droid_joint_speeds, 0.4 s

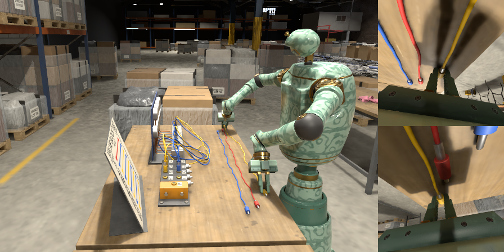R joints 63 77 -91 104 74 -99 -18, 361 -554 16, -1 -58 -82, 100 -1 0, 15. L joints 79 56 -113 122 93 -122 27, 335 363 16, 1 57 -82, -100 2 0, 15. Torso joints 359. Base. Camera 688 1447 610, -4 -96 -28, -100 4 1

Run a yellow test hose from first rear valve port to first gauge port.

[0.22, 0.21, 0.22, 0.36, 0.47, -0.28, 0.18, 1.00, 0.22, 0.19, 0.12, 0.26, 0.20, -0.01, 0.09, 1.00, 0.000, 0.000, 0.000, 0.000]
